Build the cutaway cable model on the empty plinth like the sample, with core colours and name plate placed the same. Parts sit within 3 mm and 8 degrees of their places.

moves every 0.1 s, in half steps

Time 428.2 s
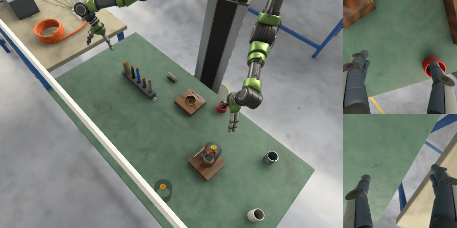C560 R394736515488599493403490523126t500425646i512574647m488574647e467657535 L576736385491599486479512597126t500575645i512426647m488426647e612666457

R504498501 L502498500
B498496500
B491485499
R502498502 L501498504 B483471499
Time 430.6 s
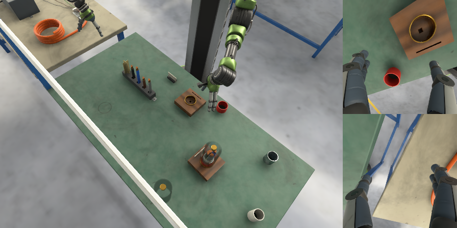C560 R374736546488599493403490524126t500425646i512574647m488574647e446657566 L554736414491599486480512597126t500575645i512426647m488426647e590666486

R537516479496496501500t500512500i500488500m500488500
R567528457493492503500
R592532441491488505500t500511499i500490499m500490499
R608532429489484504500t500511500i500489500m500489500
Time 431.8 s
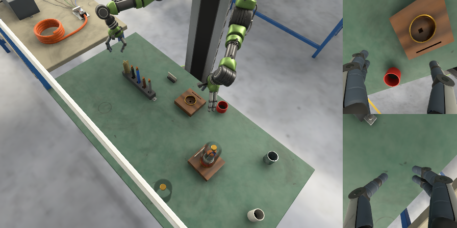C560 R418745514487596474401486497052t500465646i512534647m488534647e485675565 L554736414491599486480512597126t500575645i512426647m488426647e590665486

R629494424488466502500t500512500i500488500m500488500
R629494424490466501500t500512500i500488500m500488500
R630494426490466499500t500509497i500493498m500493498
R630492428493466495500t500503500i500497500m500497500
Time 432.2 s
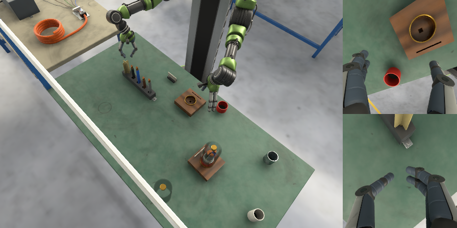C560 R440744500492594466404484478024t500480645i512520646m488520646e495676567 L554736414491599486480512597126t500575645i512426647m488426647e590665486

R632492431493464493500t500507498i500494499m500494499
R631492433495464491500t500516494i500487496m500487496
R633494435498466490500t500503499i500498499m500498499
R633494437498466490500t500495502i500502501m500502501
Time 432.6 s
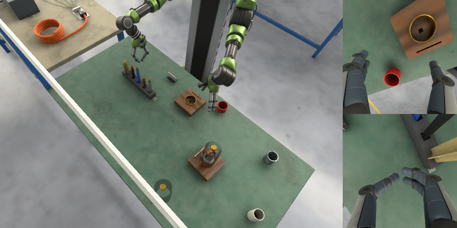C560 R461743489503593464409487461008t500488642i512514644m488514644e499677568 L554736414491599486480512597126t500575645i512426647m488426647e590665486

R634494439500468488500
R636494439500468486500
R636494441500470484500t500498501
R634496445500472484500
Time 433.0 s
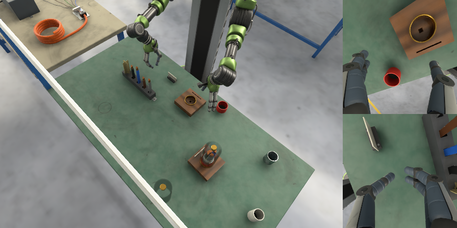C560 R482742479515593465416493446020t500480645i512518646m488518646e499676565 L554736414491599486480512597126t500575645i512426647m488426647e590665486

R625496448500474484500
R605498457500476486500
R582496466500480488500
R556498478499486490500
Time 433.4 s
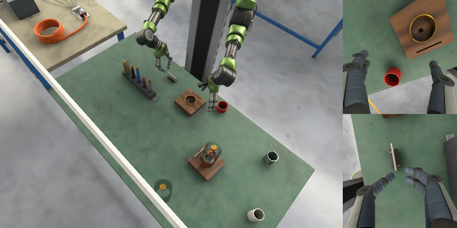C560 R499742473526591468423499436021t500480646i512518646m488518646e499676560 L554736414491599486480512597126t500575645i512426647m488426647e590665486

R534498487499490494500
R519498495
R509500497500496498500
R504498499500498498500
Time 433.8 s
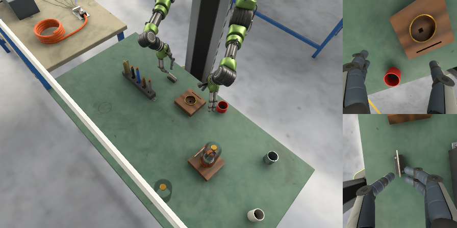C560 R502742471529591469425501433021t500480646i512518646m488518646e499675558 L554736414491599486480512597126t500575645i512426647m488426647e590666486

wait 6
R499498504
hold
hold
hold
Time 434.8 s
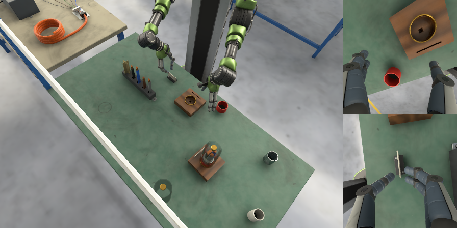C560 R502742471529591470426501433021t500480646i512518646m488518646e499675558 L554736414491599486480512597126t500575645i512426647m488426647e590666486

R506510499498496502500
R513520496498494502500
R513532494
R511536496
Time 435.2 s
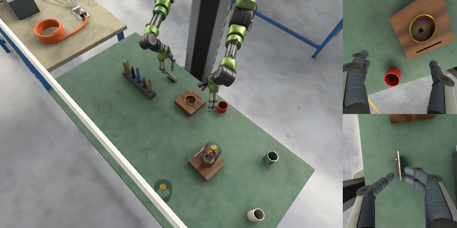C560 R504745470529591469427500431021t500480646i512518646m488518646e499675556 L554736414491599486480512597126t500575645i512426647m488426647e590666486

R506534499
R502530502
hold
R500510502
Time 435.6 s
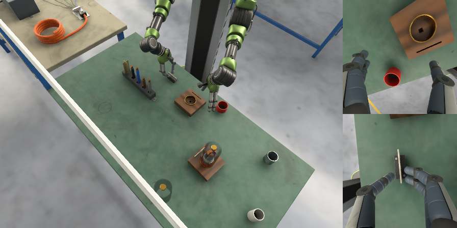C560 R504749470530591470428500431021t500480646i512518646m488518646e498675555 L554736414491599486480512597126t500575645i512426647m488426647e590666486

hold
Rt500504500i500496500m500496500
Rt500505500
Rt500505500i500495500m500495500
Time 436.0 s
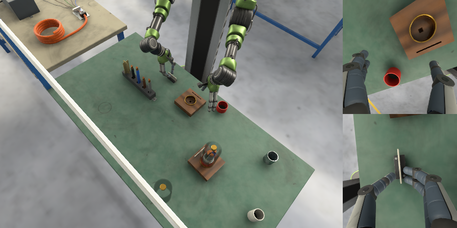C560 R504750470529591469427500431014t500484646i512515646m488515646e498675555 L554736414491599486480512597126t500575645i512426647m488426647e590666486

Rt500505500i500495500m500495500
Rt500505500i500495500m500495500
Rt500505500i500495500m500495500
Rt500505500i500495500m500495500
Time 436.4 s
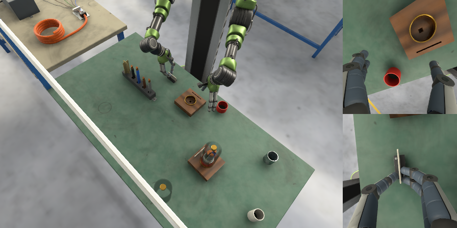C560 R504750470529591469427500431003t500489646i512510647m488510647e498675555 L554736414491599486480512597126t500575645i512426647m488426647e590666486

Rt500505500i500495500m500495500
Rt500505500i500495500m500495500
R500498502500498500500t500506497i500496498m500496498
Rt500512493i500492495m500491495
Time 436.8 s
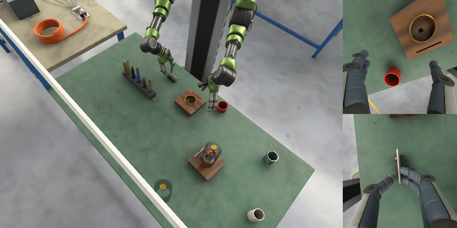C560 R504750470529591470428500431000t500492646i512508647m488508647e498675555 L554736414491599486480512597126t500575645i512426647m488426647e590665486

Rt500517490i500488493m500487493
Rt500515492
Ri500487494m500487494
hold
Lt500496500i500504500m500504500
L503498507497496504500t500488500i500512500m500512500
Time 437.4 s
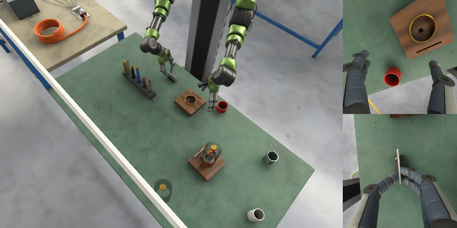C560 R504750470530591470428500431000t500493645i512508646m488508646e498675554 L554736414491599486480512597126t500573646i512428647m488428647e590666486

L504494515495490507500t500488500i500512500m500512500
L507478523490480515500t500489500i500511500m500511500
L507458531487474520500t500489500i500511500m500511500
L509438534482468524500t500489500i500511500m500511500
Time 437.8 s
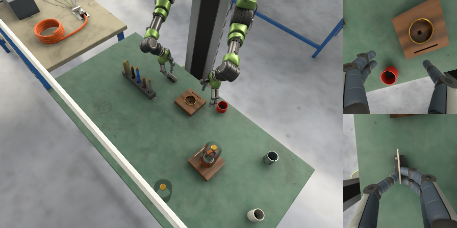C560 R504750470530591470428500431000t500493645i512508646m488508646e498675554 L555732417485597480469515594098t500558646i512443647m488443647e593669492

R502496502 L509428534482466528500t500489500i500511500m500511500
R502484502 L507424533479466529500t500489500i500511500m500511500
R502470500 L507424531481466530500t500489500i500511500m500511500
R509456495495502503500 L508426529481466532500t500497500i500502500m500502500
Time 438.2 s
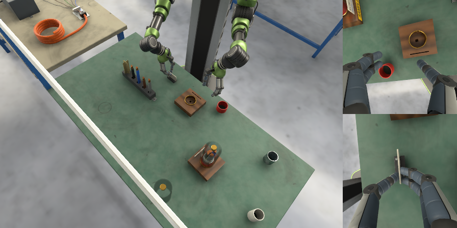C560 R504747470530591470428500431000t500493645i512508646m488508646e498675555 L556721421476591467450518585072t500545646i512456647m488456647e599674507

R520448485491504509500 L508424527481468532500t500485498i500512499m500512499
R546448462484506514500 L510424528481468534500t500499500i500501500m500501500
R572454440479508521500 L512422528481470536500t500486498i500512499m500512499
R591466420472508524500 L514420528483472536500t500503500i500499500m500499500
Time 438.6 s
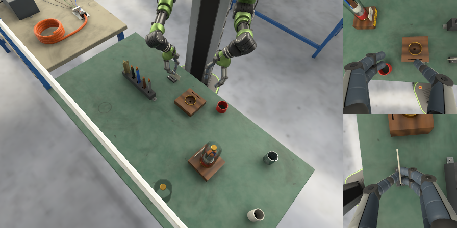C560 R511740463521590462426489433000t500493645i512508646m488508646e501675557 L557709425467582453433515573056t500536645i512463646m488463646e603677520

R604476412466506525500 L516418529482474538500
R610488411462502525500 L518414531484476538500
R612496411460498524500 L521412533486478538500
R609504417460494522500 L519420533489480533500
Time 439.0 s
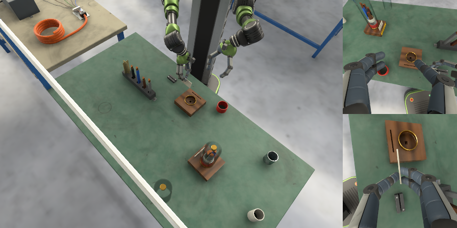C560 R527738449508583445429466439000t500493645i512508646m488508646e504675555 L560696429459570442422506563064t500541645i512460647m488460647e605677532

R604510424461492518500 L518434531492486527500
R586514438467492515500 L511458522495490518500
R565516455474492510500 L506478513
R541514472481494507500
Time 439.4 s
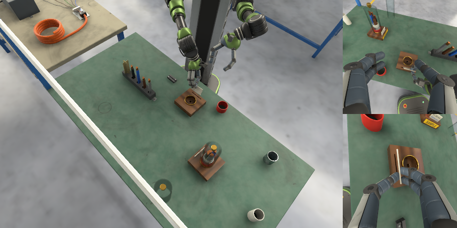C560 R540740439504573432434451443000t500493645i512507646m488508646e509674550 L561689432455565438419500558064t500541645i512460646m488460646e605676539

R522512485487496504500
R511508494491496503500
hold
hold
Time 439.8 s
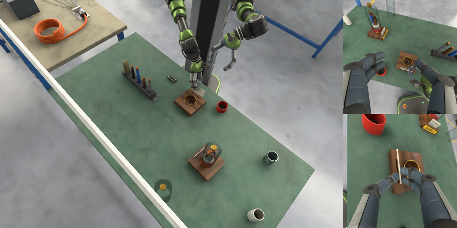C560 R542741437504570429436447444000t500493645i512507646m488508646e510673549 L561689432455564438419500558064t500541645i512460646m488460646e605676540

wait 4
L499498504
hold
hold
R497506504503500496500 L499498504
R495512503507500495500
R494514501
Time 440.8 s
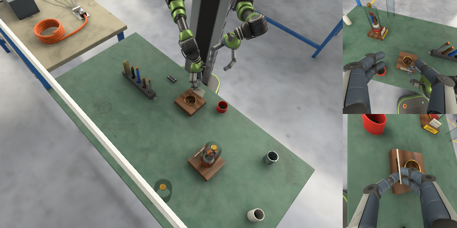C560 R542742437505570429436448444000t500493645i512507646m488508646e510673549 L561689432455564438419500558064t500541645i512460646m488460646e605676540

R496512501
R498510502m500486493
R499508504
hold
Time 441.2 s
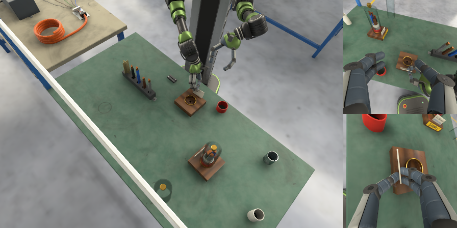C560 R542744437506572431435450442000t500493645i512508646m488507646e510673547 L561689432455564438419500558064t500541645i512460646m488460646e605676540

R503502505500500498500
R503500507505500495500
R503498505509500491500
R500498502517500482500
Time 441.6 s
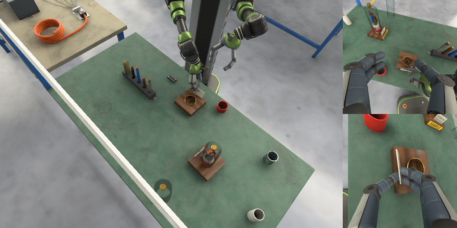C560 R542745437507573432434452441000t500493645i512507646m488508646e509673547 L561689432455564438419500558064t500541645i512460646m488460646e605676540

R494496497524500475500
R491496493529500468500
R487496490533500467500
R485498490534500465500
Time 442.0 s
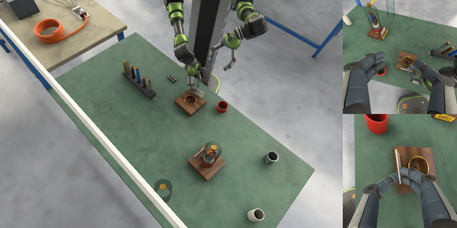C560 R541744437518580443429470436000t500493645i512507646m488509646e508670540 L561689432455564438419500558064t500541645i512460646m488460646e605676540

R483498489533500467500
R483498493528500472500
R482498497525500481500
R488498498521500495500
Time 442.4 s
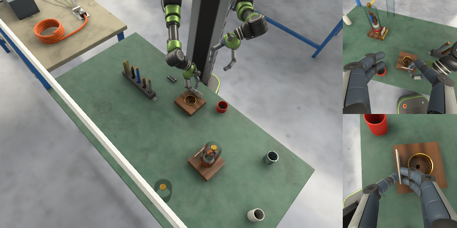C560 R539745435531584456426493433000t500493645i512507646m488508646e506666529 L561689432455564438419500558064t500541645i512460646m488460646e605676540

R494498497519500505500
R498498498515500508500
R500498500509500507500
hold
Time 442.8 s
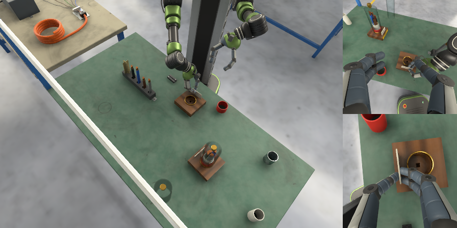C560 R539745435529589464426497433000t500493645i512507646m488508646e506662523 L562689432455564438419500558064t500541645i512460646m488460646e605676540

hold
hold
R500500502503500505500
R502502500505500507500
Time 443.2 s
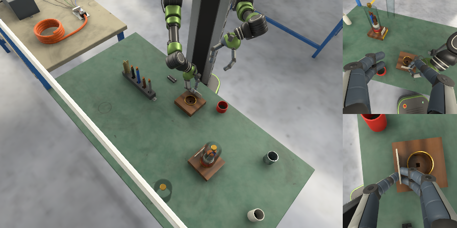C560 R539745435528589465426497433000t500493645i512507646m488508646e506662523 L561689432455564438419500558064t500541645i512460646m488460646e605676540

R502506498
R502508500503500505500
hold
hold
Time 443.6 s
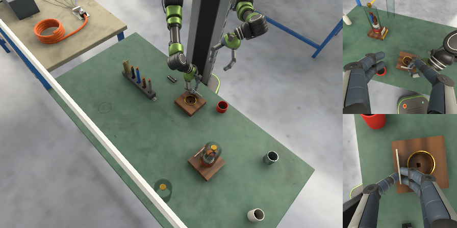C560 R539746434526591467426496433000t500493645i512507646m488508646e507660521 L561689432455564438419500558064t500541645i512460646m488460646e605676540

hold
hold
Rt500507497i500494498m500492497
Rt500499500i500499500m500499500
Rt500499500i500501500m500502500
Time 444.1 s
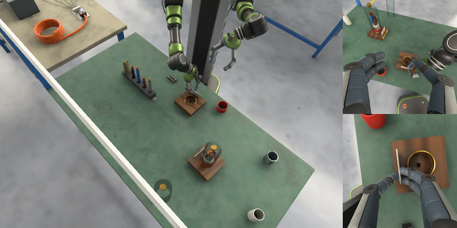C560 R539746434526591467426496433000t500492645i512507646m488508646e507660520 L561689432455564438419500558064t500541645i512460646m488460646e605676540

Rt500498500i500503500m500503500
Rt500497500i500504500m500504500
Rt500493500i500507500m500506500
hold
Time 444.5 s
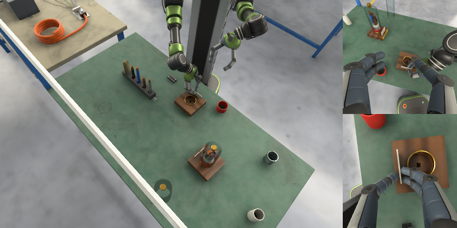C560 R539746434526591467426496433007t500488645i512511646m488512646e507660520 L561689432455564438419500558064t500541645i512460646m488460646e605676540

hold
hold
hold
R495490507
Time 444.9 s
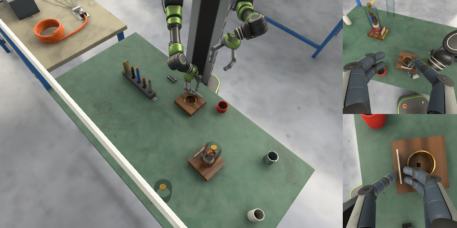C560 R539746434526591467426496433015t500484645i512516646m488515646e507660520 L561689432455564438419500558064t500541645i512460646m488460646e605676540

R488474514
R480462525t500491500i500509500m500509500
R475454531t500489500i500511500m500511500
R462456539498506498500
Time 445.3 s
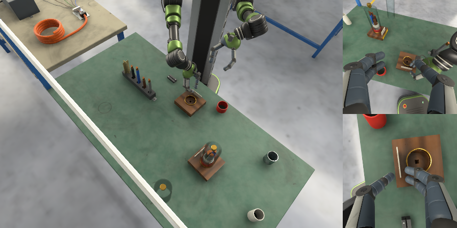C560 R537742437526591467426496433027t500477645i512521646m488521646e506664526 L561689432455564438419500558064t500541645i512460646m488460646e605676540

R441460546496512497500
R415462552497518495500
R393462555495522495500
R376460556493524495500
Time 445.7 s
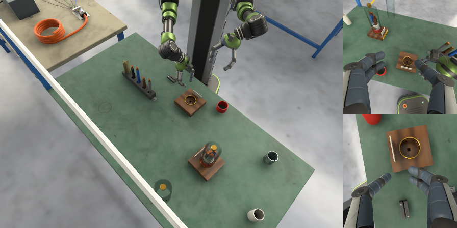C560 R526736444525590463421497439037t500473645i512526646m488526646e502670539 L561689432455564438419500558064t500541645i512460646m488460646e605676540

R368460555493526495500
R366458555493528495500
R367458553493530495500
R367460551491530495500 L500498502
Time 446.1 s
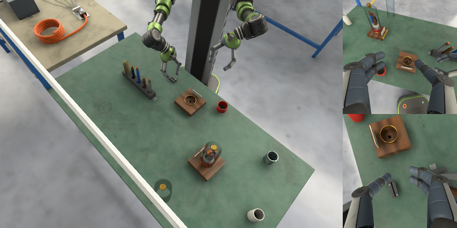C560 R505729452522587456413497451037t500473645i512526646m488526646e498674551 L561689432455564438419500558064t500541645i512460646m488460646e605676540

R367462553491530495500
R367462553491532495500
R367464553490532497500
R367466553488532496500
